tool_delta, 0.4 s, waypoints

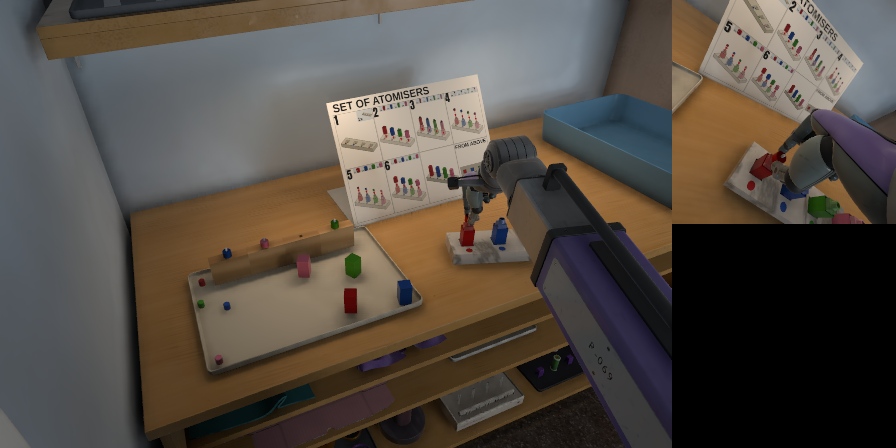R 253 566 820, 1 100 5, -2 -5 100, 0, tips 15 35 121, 16 63 122, 7 33 70, -8 29 64, -17 31 57. Base. Camera 1466, -3 57 82, 100 5 0

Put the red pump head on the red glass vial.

R500500505t501509497i501491498m500500501r500500500l501500501 B500500500
